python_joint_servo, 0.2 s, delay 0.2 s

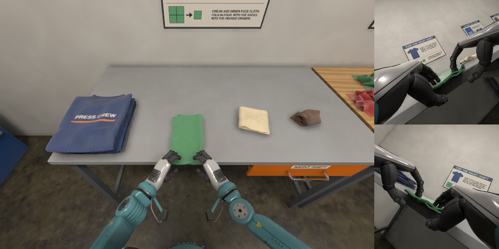R joints 3 25 -47 97 -97 -19 127, 431 -41 821, 59 46 -66, 67 17 72, 38, tips 15 21 125, 21 73 125, 4 75 126. L joints -9 8 -23 97 -44 7 58, 431 43 822, 59 -47 -66, -67 17 -72, 38, tips 15 -21 125, 21 -73 125, 4 -74 126. Torso joints 345. Base. Head 0 49. Camera 133 0 1398, 66 0 -75, 0 -100 0
right.servo_j([0.057, 0.434, -0.812, 1.686, -1.688, -0.336, 2.223])
right.gripper.move(0.038)
right.move_thumb(0.015, 0.021, 0.125)
right.move_index(0.021, 0.073, 0.125)
right.move_middle(0.004, 0.075, 0.126)
left.servo_j([-0.154, 0.144, -0.399, 1.689, -0.775, 0.114, 1.014])
left.gripper.move(0.038)
left.move_thumb(0.015, -0.021, 0.125)
left.move_index(0.021, -0.073, 0.125)
left.move_middle(0.004, -0.074, 0.126)
torso.move(0.345)
base.move(0.000, 0.000, 0.000)
head.move(0.001, 0.850)

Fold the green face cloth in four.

right.servo_j([0.070, 0.451, -0.855, 1.673, -1.763, -0.390, 2.309])
right.gripper.move(0.027)
right.move_thumb(0.015, 0.026, 0.125)
right.move_index(0.021, 0.067, 0.126)
right.move_middle(0.004, 0.070, 0.125)
left.servo_j([-0.177, 0.111, -0.364, 1.678, -0.784, 0.167, 0.983])
left.gripper.move(0.026)
left.move_thumb(0.015, -0.027, 0.125)
left.move_index(0.021, -0.069, 0.126)
left.move_middle(0.004, -0.068, 0.126)
